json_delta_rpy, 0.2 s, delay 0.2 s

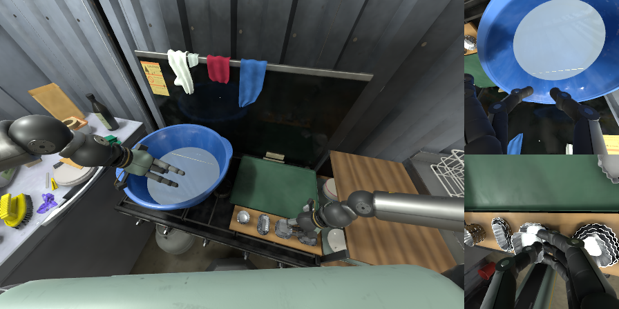R 308 -268 760, 8 33 -94, -25 -91 -34, 0, tips 0 -7 144, 23 2 145, 0 8 146, -23 5 145. L 475 252 1005, 41 -28 -87, 57 82 1, 27, tips 0 23 145, 23 -102 129, 0 -21 146, -23 -103 129. Base. Head -2 50. Camera 130 -3 1478, 64 -2 -77, -3 -100 0

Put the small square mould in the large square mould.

{"right": {"position": {"x": -0.4, "y": -0.1, "z": -0.3}}}
